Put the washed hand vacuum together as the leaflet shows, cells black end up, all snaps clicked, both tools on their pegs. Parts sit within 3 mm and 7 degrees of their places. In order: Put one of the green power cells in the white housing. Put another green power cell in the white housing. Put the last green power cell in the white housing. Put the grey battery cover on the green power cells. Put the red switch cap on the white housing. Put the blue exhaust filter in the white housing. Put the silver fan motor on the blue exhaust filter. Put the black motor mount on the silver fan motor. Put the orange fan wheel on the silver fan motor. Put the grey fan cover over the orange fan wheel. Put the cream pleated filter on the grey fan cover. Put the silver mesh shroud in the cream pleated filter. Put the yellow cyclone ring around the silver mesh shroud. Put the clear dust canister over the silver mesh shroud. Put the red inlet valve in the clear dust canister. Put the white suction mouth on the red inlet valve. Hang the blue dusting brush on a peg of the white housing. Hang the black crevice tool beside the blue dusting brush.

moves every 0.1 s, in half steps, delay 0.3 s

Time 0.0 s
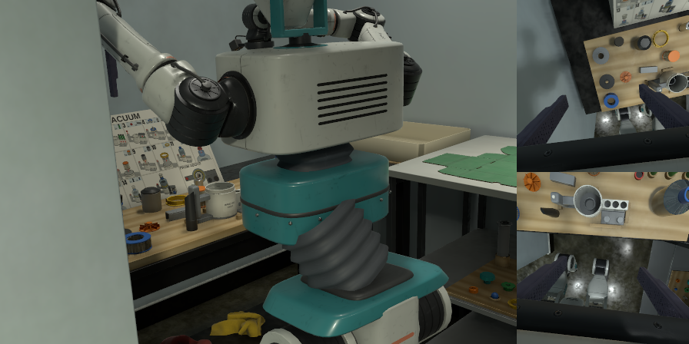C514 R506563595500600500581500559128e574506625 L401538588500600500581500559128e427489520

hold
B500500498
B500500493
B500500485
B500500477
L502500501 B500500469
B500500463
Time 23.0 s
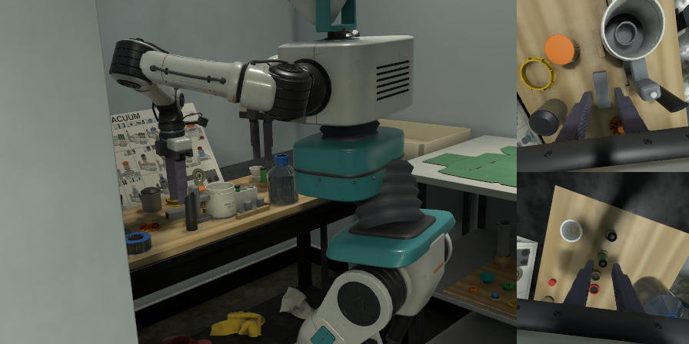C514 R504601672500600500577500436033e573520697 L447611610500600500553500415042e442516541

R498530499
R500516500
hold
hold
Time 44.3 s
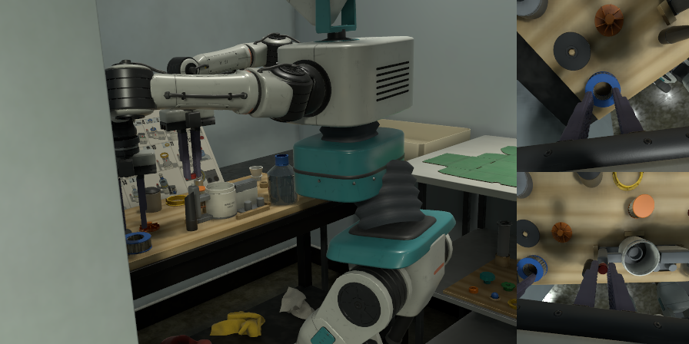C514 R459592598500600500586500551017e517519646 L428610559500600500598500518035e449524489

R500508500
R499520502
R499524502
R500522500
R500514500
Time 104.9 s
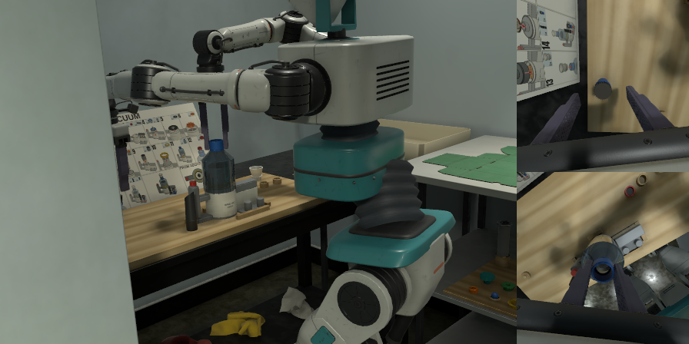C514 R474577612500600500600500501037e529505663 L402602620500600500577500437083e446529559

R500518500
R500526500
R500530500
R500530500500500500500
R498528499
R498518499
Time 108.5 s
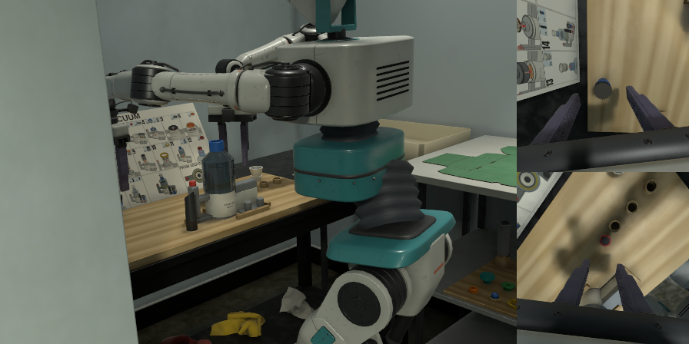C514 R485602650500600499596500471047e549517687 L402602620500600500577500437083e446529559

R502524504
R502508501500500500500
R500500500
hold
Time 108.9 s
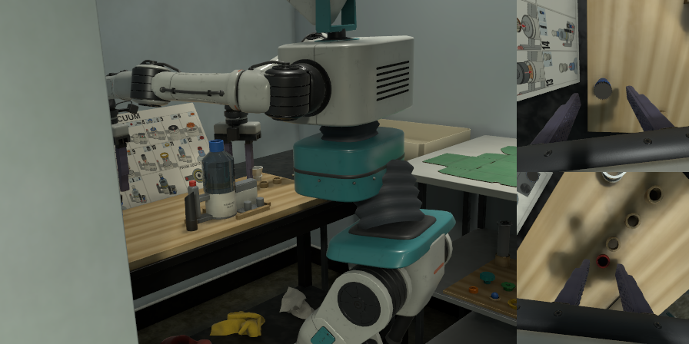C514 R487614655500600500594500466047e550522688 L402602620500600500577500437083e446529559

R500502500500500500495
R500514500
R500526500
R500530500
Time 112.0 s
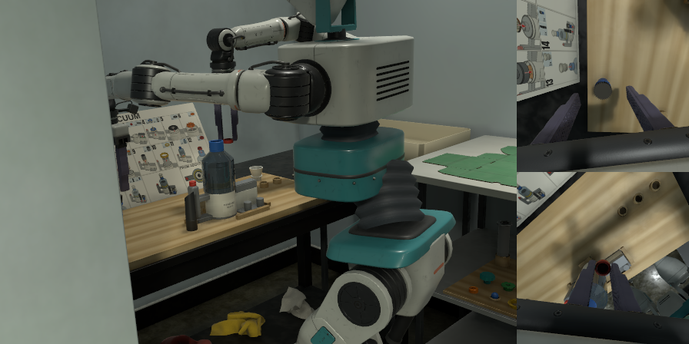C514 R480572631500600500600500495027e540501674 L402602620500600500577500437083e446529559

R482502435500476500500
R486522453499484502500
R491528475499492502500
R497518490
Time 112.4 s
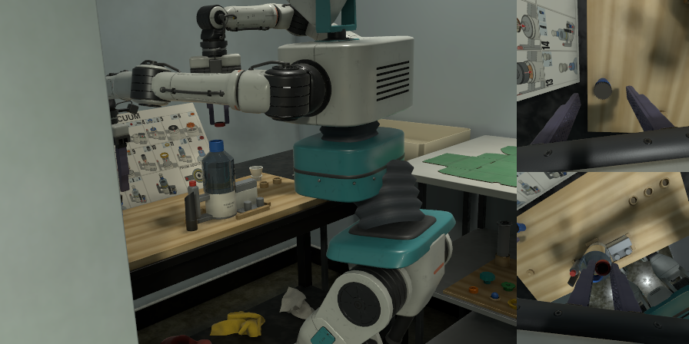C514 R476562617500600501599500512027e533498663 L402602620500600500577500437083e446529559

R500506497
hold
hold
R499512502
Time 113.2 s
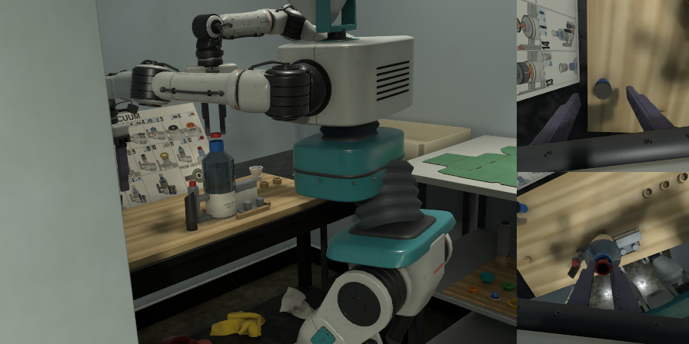C514 R474569612500600500598500518027e531501662 L402602620500600500577500437083e446529559

hold
hold
R500500500500500500531
hold
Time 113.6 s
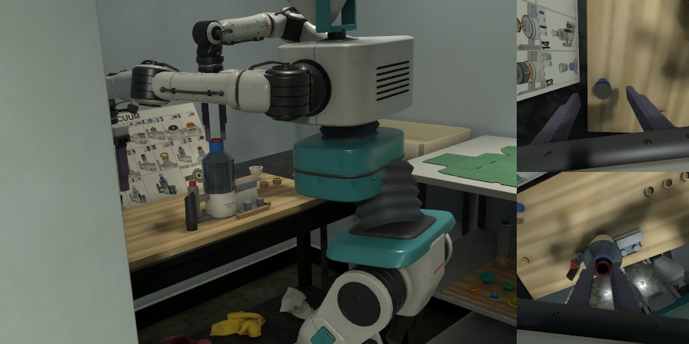C514 R474572612500600500598500518027e530502662 L402602620500600500577500437083e446529559

hold
hold
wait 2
R502496501
R503480510
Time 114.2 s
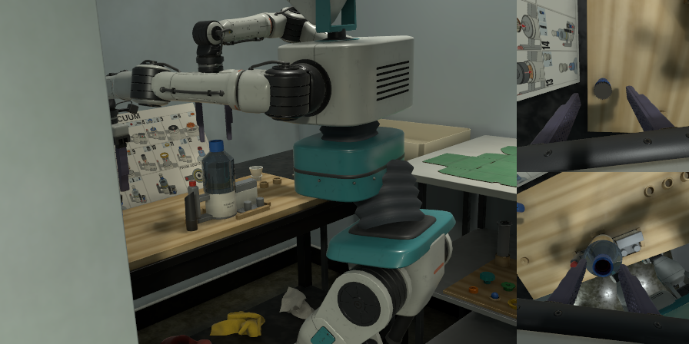C514 R474572612500600500598500518058e530502662 L402602620500600500577500437083e446529559

R507466523
R514468554
R523484581
R529512593
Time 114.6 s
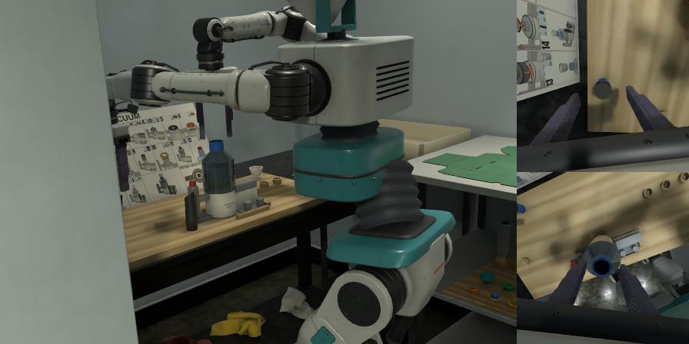C514 R475568614500600500598500518058e532501663 L402602620500600500577500437083e446529559

R529536593
R525546591e548524555
R525548591e549524551
R527546592e550526547
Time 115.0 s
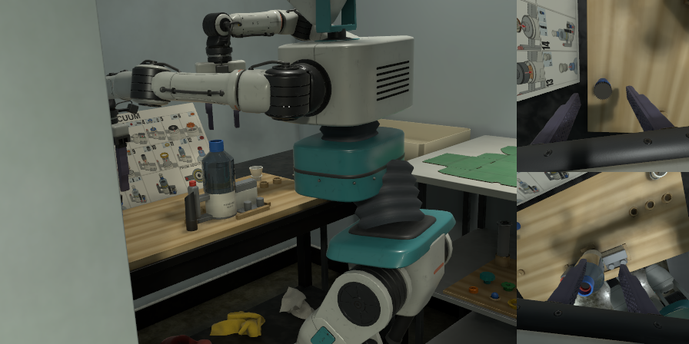C514 R481569633499600500598501518058e542503677 L402602620500600500577500437083e446529559

R527546592
R527546592
R525546591
R527546592
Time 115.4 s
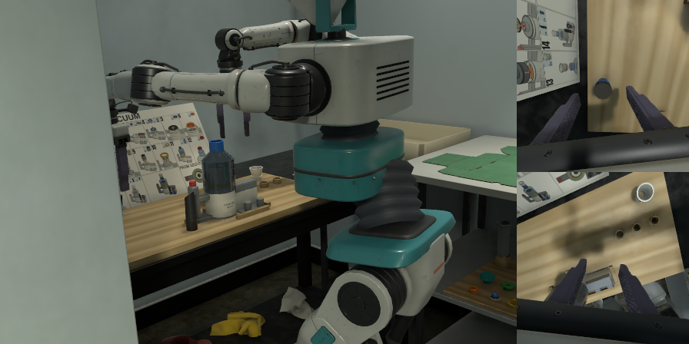C514 R486580653499600500598501518058e554509687 L402602620500600500577500437083e446529559

R527546592
R525548591
R525548588e538524517
R522550578e529520512
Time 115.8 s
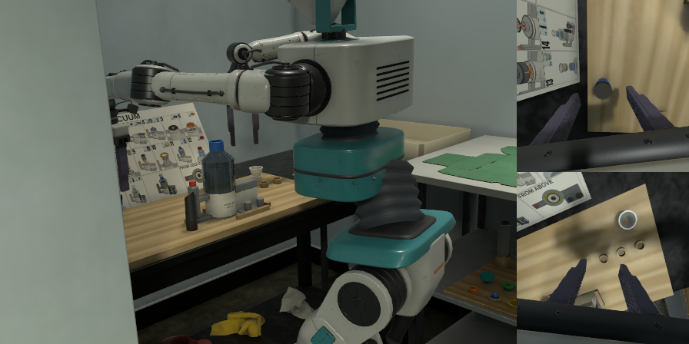C514 R493590674500600500598500518058e565516694 L402602620500600500577500437083e446529559

R518550562
R512546540
R505538519
R502522507
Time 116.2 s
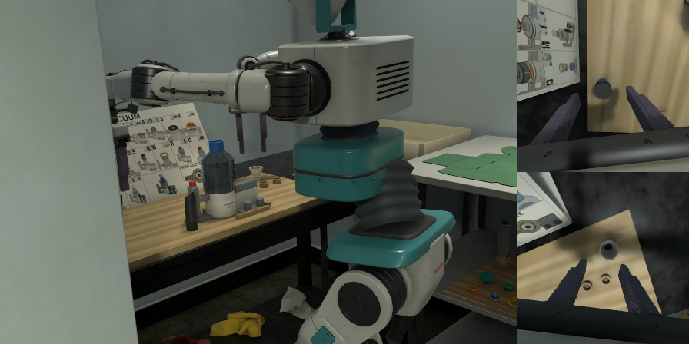C514 R497601691500600500598500518058e572522697 L402602620500600500577500437083e446529559

hold
hold
hold
R498522499
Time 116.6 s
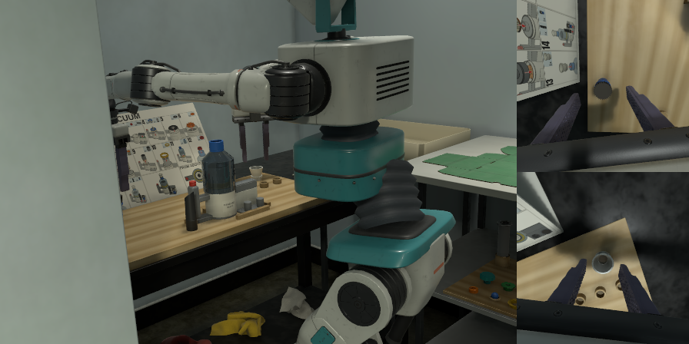C514 R498606693500600500598500518058e572524698 L402602620500600500577500437083e446529559

R498544499
R500546500
R500536500
R501520498
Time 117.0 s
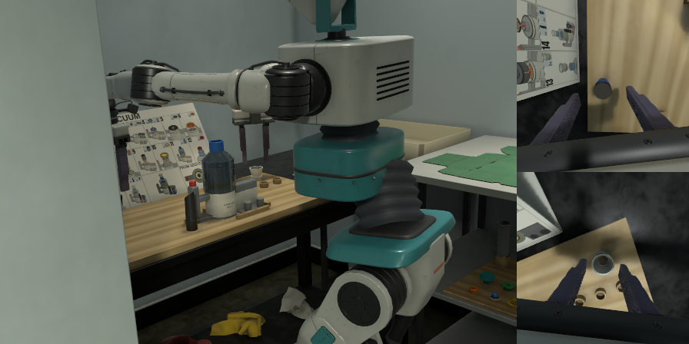C514 R498611693500600500598500518058e571527698 L402602620500600500577500437083e446529559

R500506500
hold
hold
R500500500500500500460
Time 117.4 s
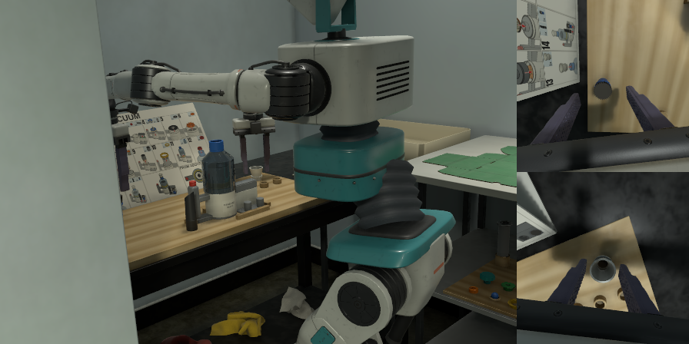C514 R498616693500600500598500518058e571529698 L402602620500600500577500437083e446529559

R500500500500500500460
R500500500500500500460
hold
R500500500500500500460
R500500500500500500490
R500496500500500500490
R500476497500500500490
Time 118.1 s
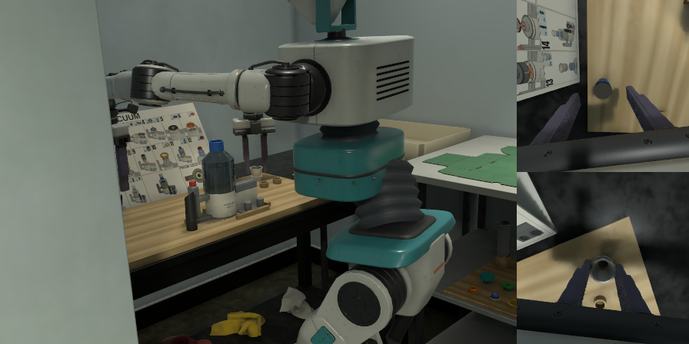C514 R498616693500600500598500518042e571529698 L402602620500600500577500437083e446529559

R498452493
R493434474
R485428451e486460492
R480430431
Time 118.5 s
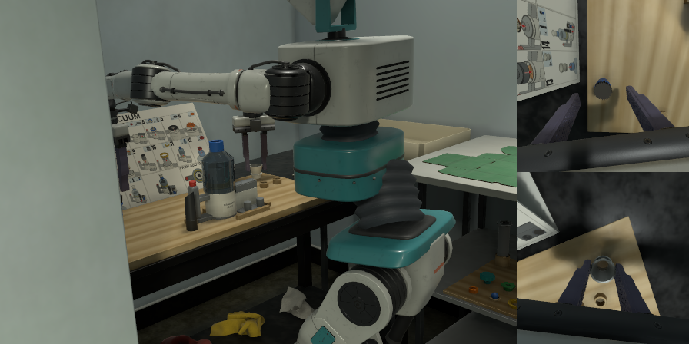C514 R498611692499600500598500518042e572527698 L402602620500600500577500437083e446529559

R478434422
R477436419
R477438419
R476438418
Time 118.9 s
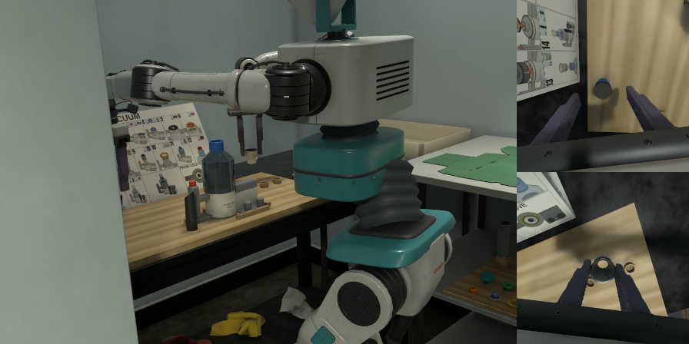C514 R494595679500600501598500518042e567519695 L402602620500600500577500437083e446529559

R476438418
R476438418e456460466
R476440418e455458460
R474438419
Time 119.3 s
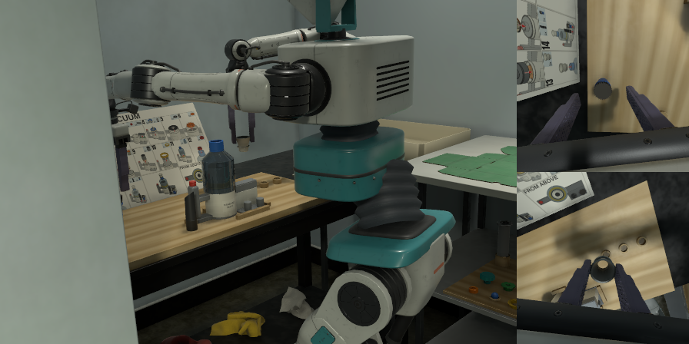C514 R489581661500600501598500518042e558511690 L402602620500600500577500437083e446529559

R476438420
R477438419
R476440418
R475448415
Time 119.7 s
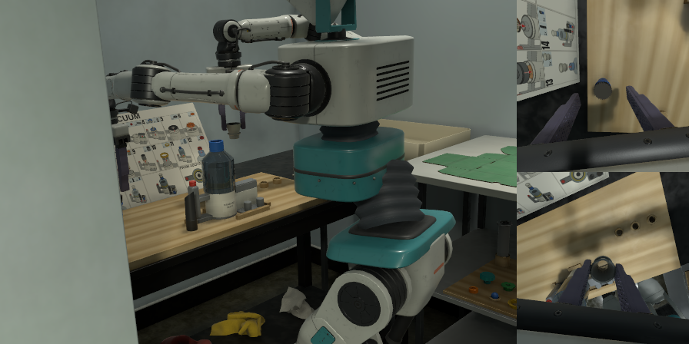C514 R484569645500600501598500518042e550505683 L402602620500600500577500437083e446529559

R475460412
R476482418
R477504426e465492447
R484522449
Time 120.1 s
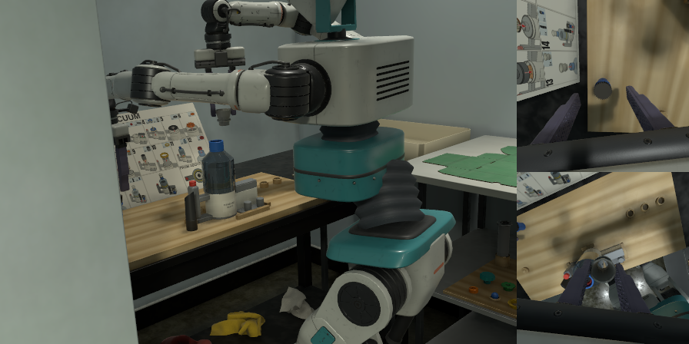C514 R479557626500600501598500518042e541498671 L402602620500600500577500437083e446529559

R492528471
R497520488
hold
hold
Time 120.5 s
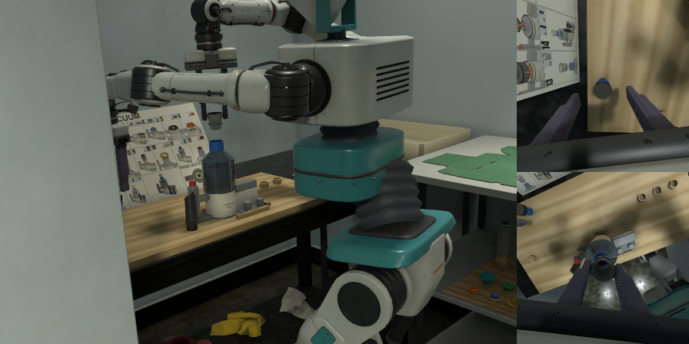C514 R474560612500600501598500518042e532497660 L402602620500600500577500437083e446529559

hold
R499516502
R499530502
R500528500
R500520500
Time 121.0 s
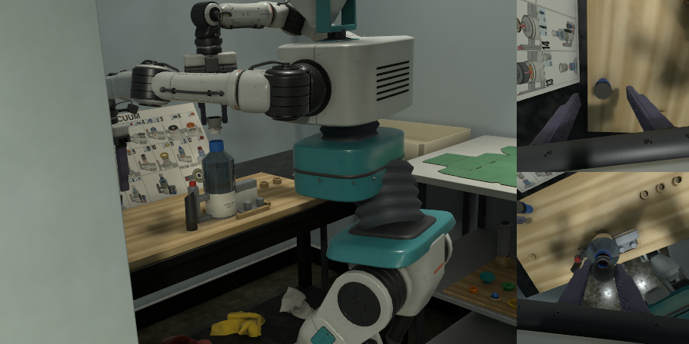C514 R474561612500600500598500518042e532498660 L402602620500600500577500437083e446529559

R500516500
R500518500
R500520500
hold
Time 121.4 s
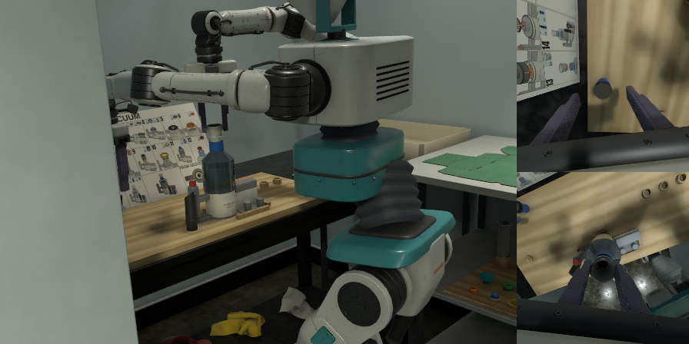C514 R474566612500600500598500518042e531499661 L402602620500600500577500437083e446529559

hold
R500508500 L500516500500500500469
R500514500 L500532500
R500518500 L500542500
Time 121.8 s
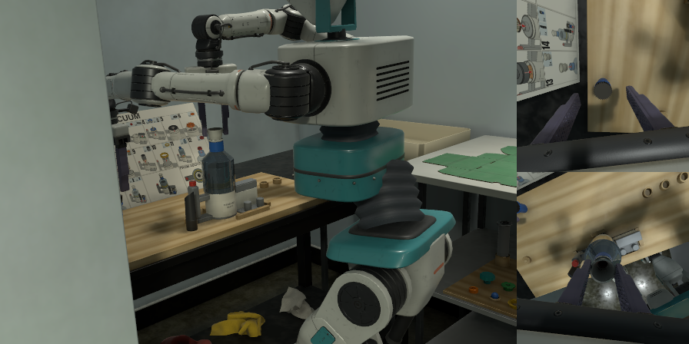C514 R474568612500600500598500518042e531500661 L402602620500600500577500437083e446529559

R500522500 L497542500e500516503
L497538500e503512502
L497526500
R500512500 L499516502
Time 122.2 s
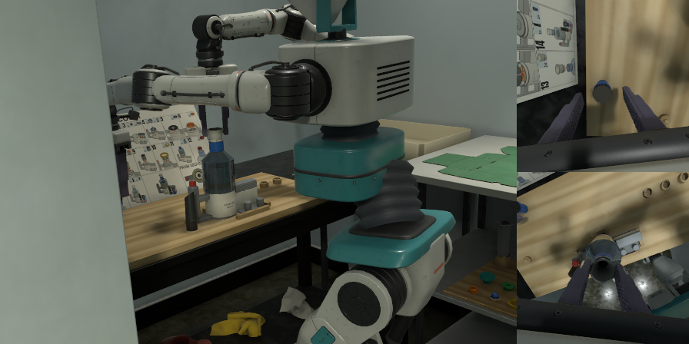C514 R474568612499600500598501518042e531500662 L403609620500600500577500437052e446533560

R500504500
R500500500
R498496499
hold
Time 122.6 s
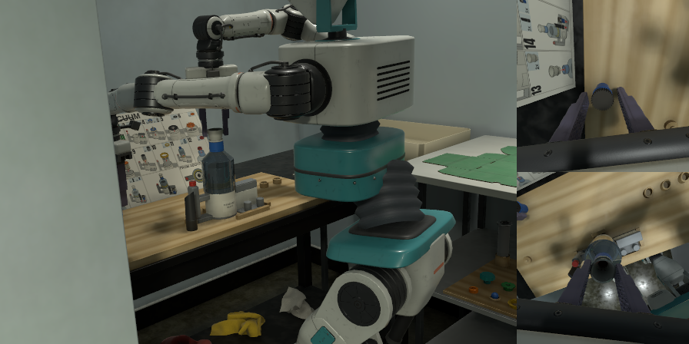C514 R474568612499600500598501518042e531500662 L402614620500600500577500437052e447535561

hold
R501496498
hold
R500496500500500497510 L501500498500500500460
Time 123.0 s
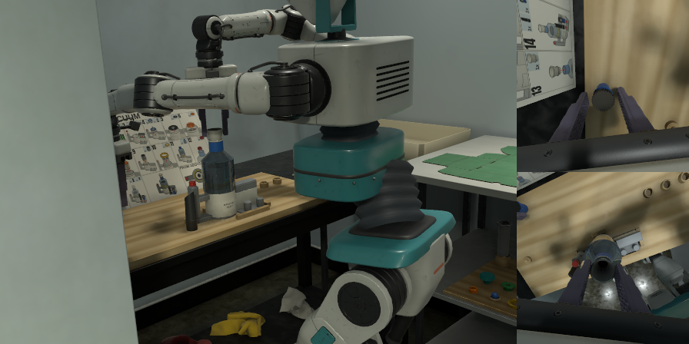C514 R474568612499600500598501518042e531500661 L402614620500600500577500437052e446534561

L501500498500500500460
L500500500500500500460
R503496500500498500500 L500500500500500500460
R503498500
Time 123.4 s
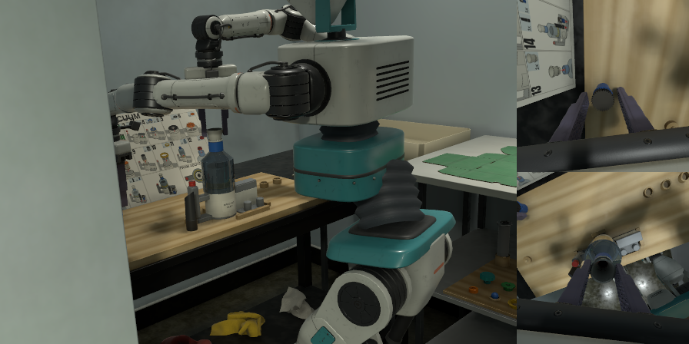C514 R474568612500600500598500518042e531501661 L402614620500600500577500437040e446534560

hold
R500498500 L500496500
R500478500 L500474500
R501456506 L503450500500502500500
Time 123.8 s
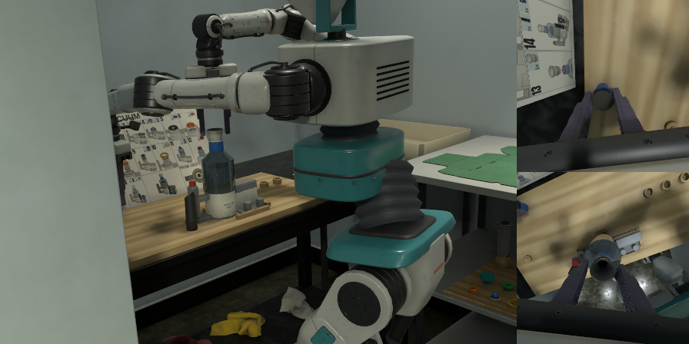C514 R474568612500600500598500518052e531500662 L402614620500600500577500437036e446534561

R505448532 L523428500500508500500
R512452563 L546416500500516500500
R518466585 L561414500500522500500e490438457
R519482596 L572418498500524497500e496444464
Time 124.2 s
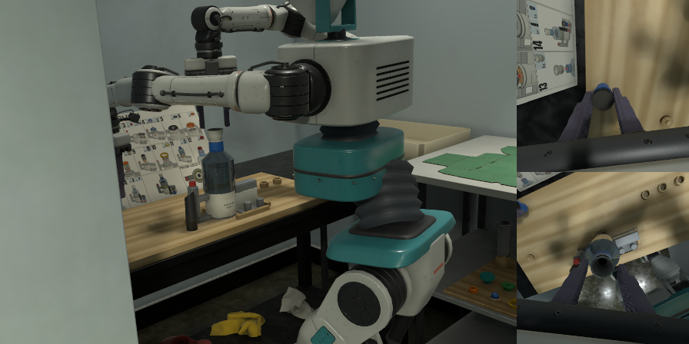C514 R474560615500600500598500519052e533498662 L404604620500600500576500435036e445529557

R520490602 L577422499500526497500e501450470
R518494603e547504547 L577424499500526497500e504454475
R518494603e545502540 L578422500498528499500e506456482
R520492602 L580422499498528499500e509460489
